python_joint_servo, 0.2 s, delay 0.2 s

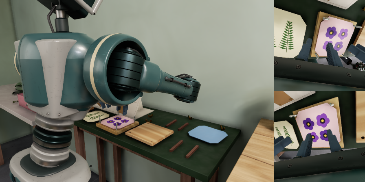R joints 70 10 -85 107 -120 82 101, 367 97 93, 17 29 -94, -6 -95 -30, 37. L joints 60 71 -71 127 -99 69 51, 372 220 92, 13 -31 -94, -6 -95 30, 38. Torso joints 406. Base. Camera -308 -566 434, 75 62 -25, 64 -77 -2
right.servo_j([1.224, 0.168, -1.479, 1.870, -2.087, 1.425, 1.755])
right.gripper.move(0.037)
left.servo_j([1.042, 1.238, -1.246, 2.211, -1.729, 1.200, 0.895])
left.gripper.move(0.038)
torso.move(0.406)
base.move(0.000, 0.000, 0.000)

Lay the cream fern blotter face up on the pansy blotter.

base.move(0.009, 0.057, -0.002)
